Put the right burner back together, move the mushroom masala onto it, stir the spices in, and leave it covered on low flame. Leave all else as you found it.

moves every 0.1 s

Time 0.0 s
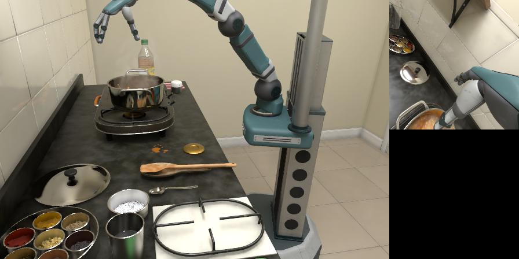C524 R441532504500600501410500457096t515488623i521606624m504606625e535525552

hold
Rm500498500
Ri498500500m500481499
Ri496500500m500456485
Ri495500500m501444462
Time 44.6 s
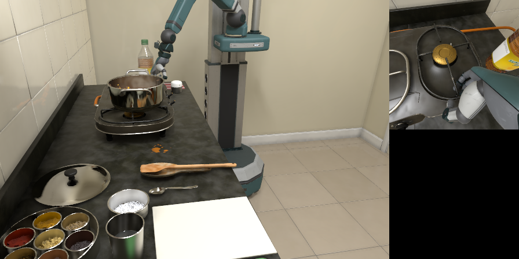C524 R459604622522575438431557545015t517524606i520564607m506543573e513484685

Rt500501500
Ri497508502
R503505499i496507502
R503505499i496508502
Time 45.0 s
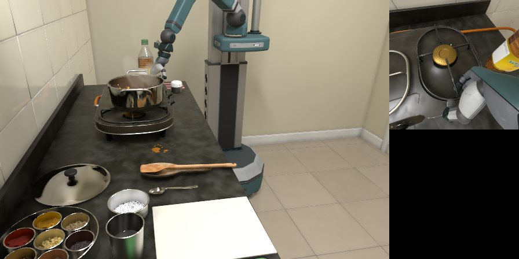C524 R459603622522575438431557545014t517525606i518565607m506544575e513484685

Ri496508502
R503501502i496508503
R501492508501502499500t500501500i496509503
R499479510500503499500
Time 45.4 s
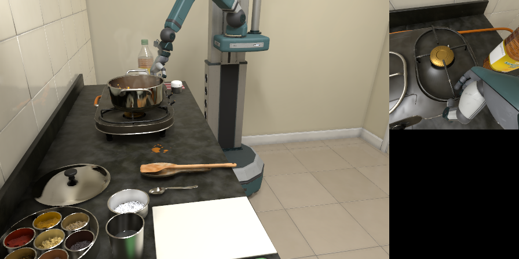C524 R458602624522576439432557546017t517526606i516573610m506544575e513483686

R498463507i497502500
R497457503502496501500i500495498
R492459499504487503500i501494498
R487467496506480504500
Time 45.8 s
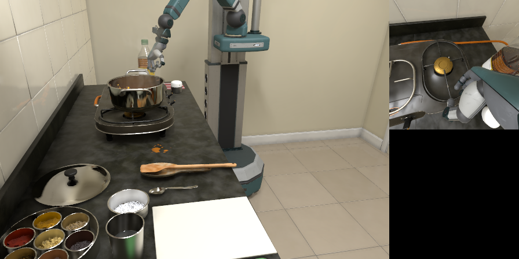C524 R456585626526578443426554540015t517526606i517569608m506544575e517475691

R486473495506477505500
R486476494506475506500i500499500
R486477494506475506500
R486478494507475505500
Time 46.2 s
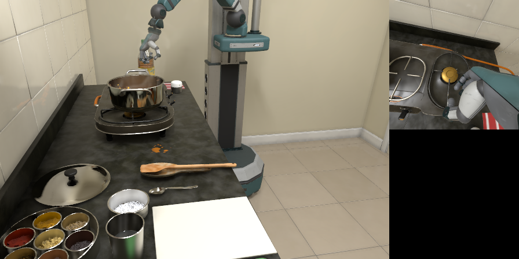C524 R450576624536585462412545517015t517527606i517568608m506544575e517475692

R486478494507475505500
R486478495506475506500
R487478495506475506500
R487478494506475505500
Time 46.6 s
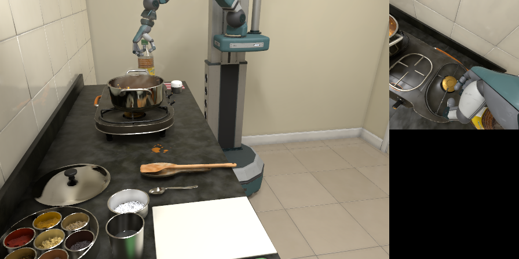C524 R445567623539591484408538488015t517526606i517568608m506544575e515477692

R488479493507474505500
R488480494506474505500
R488479494506475506500
R489480495506476505500
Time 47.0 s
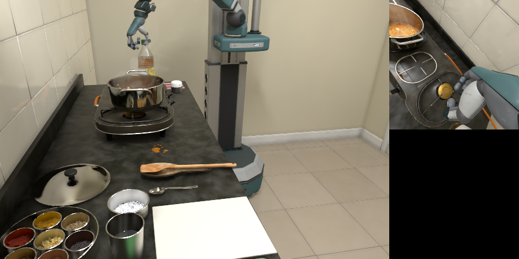C524 R440560622535594503414534463015t517526606i517568608m506544575e512481689

R490481495506477505500
R492484495505480504500
R494487496503485503500
R496493498502491502500
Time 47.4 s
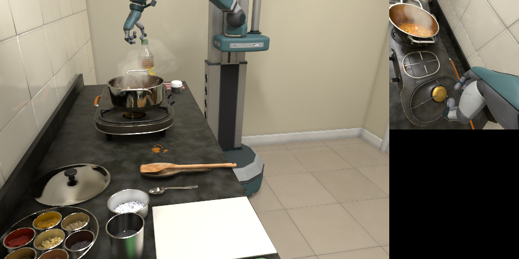C524 R436553621527594519425533442015t517526606i517568608m506544575e509485687

R498497499501496501500
hold
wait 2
Rt500498504i500503506m500500504
Rt501488514i498515515m499505522
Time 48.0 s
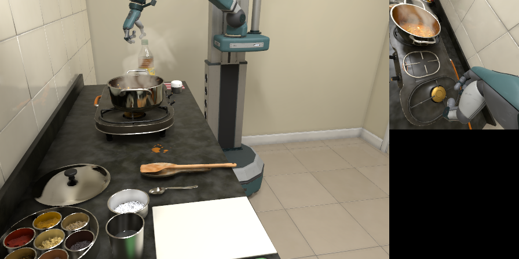C524 R436552621525595521427533440015t517526607i517569609m506544575e509486687

Rt502474518i500528517m498528544
Rt498466512i503532509m498551544
Rt498473504i504519502m498552529
Ri505510498m500538509
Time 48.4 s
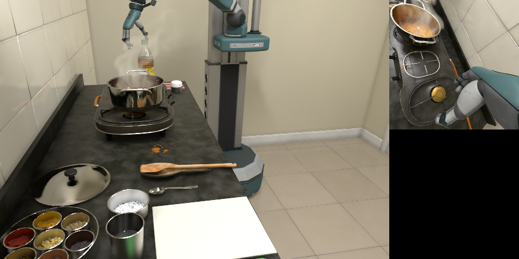C524 R436552621525595521427533440085t517494624i518602625m504586624e509486687

Rt499494499i503504499m500520501
Rt499497500
hold
B502500500
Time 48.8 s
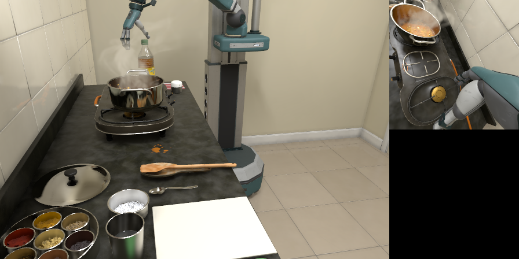C524 R436552621525595521427533440096t515487623i521606624m504606626e509486687

B507500499
B516500498
B525500496
B534500495
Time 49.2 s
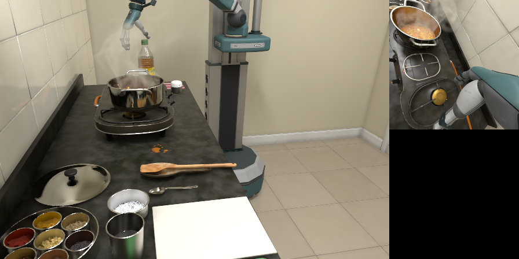C524 R436552616525595520427532440096t515488623i521606624m504606626e510486682

B542500493
B549500492
B555499491
B561499491
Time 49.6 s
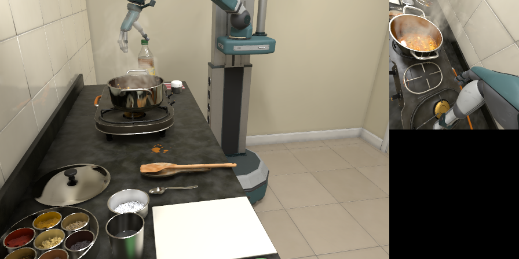C524 R437552602526595520426533441096t515488623i521606624m504606626e512486664

R500500500 B566499491
B570500491
B573499490
B575499489
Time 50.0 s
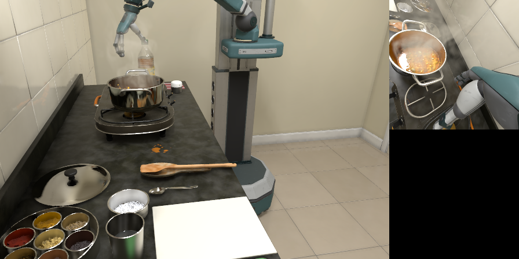C524 R438552578526595519424533443096t515488623i521606624m504606626e515486638

B576499488
B575499490
B574499490
B572499490
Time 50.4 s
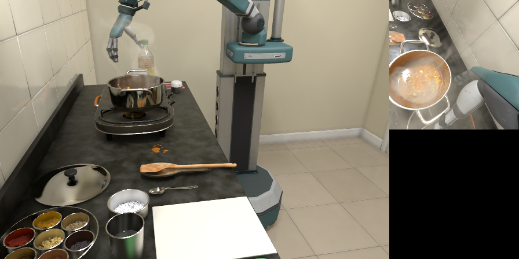C524 R438552549527595519422533446096t515488623i521606624m504606626e517486609

B568499491
B563499491
B558500492
B553500493
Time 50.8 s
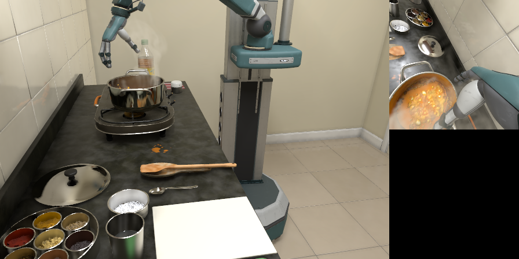C524 R437552526527595518421533448096t515488623i521606624m504606626e518486584

B546500493
B538500493
B529500495
B521500497
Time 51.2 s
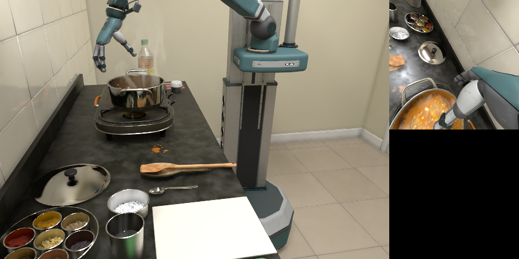C524 R436552512528595517420533449096t515488623i521606624m504606626e518486569

B512500498
hold
hold
hold
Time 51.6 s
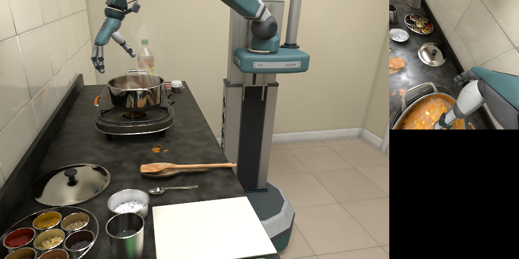C524 R436552510528595517420533450096t515488623i521606624m504606626e518486566

hold
hold
hold
hold
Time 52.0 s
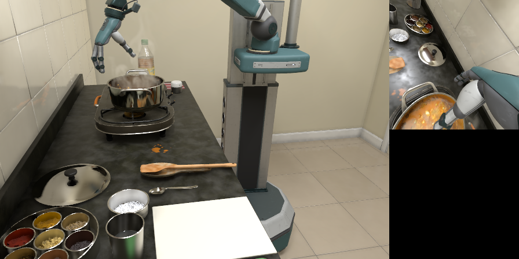C524 R436552510528595517420533450096t515488623i521606624m504606626e518486566

hold
hold
hold
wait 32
R493511506500501500500t500505501i500497501m500498500
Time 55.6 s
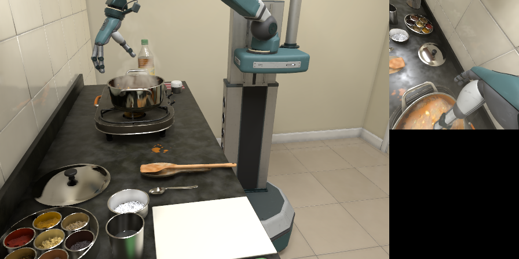C524 R436552510528595517420533450096t515488623i521606624m504606626e518486566

R486522513500503500500t500516502i500483502m500488500
R480530517500504500500
R479531518500504500500t500513500i500487500m500489500
R482531516500504500500t500509500i500491500m500489500
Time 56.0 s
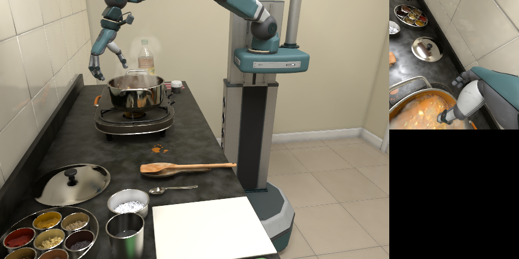C524 R431561515529594516418533453076t515502625i521591626m504596626e513491567

R486530512500503500500t500510500i500490500m500488500
R491528508t500513500i500489500m500488500
R495527505i500489500m500488500
R498526502t500509500i500495500m500489500
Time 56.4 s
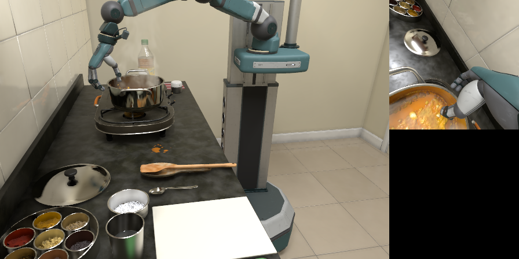C524 R425574519529594516417533456048t515516625i521577626m504581626e509497568

R499524501t500502500i500495500m500494500
R500523500t500503500m500496500
R500520500t500501499i500496499
R500513500t500508498i500493499m500496499
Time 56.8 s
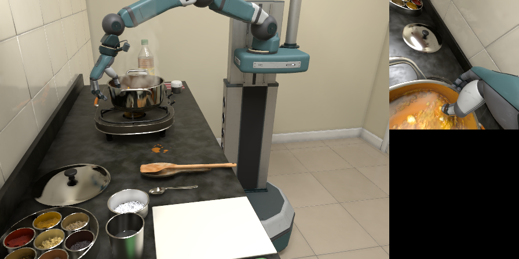C524 R425584520529594516417533456038t515520625i521573626m504573626e508500567

Rt500501500i500499500m500499500
Ri500502500
hold
Rt500499500i500502500
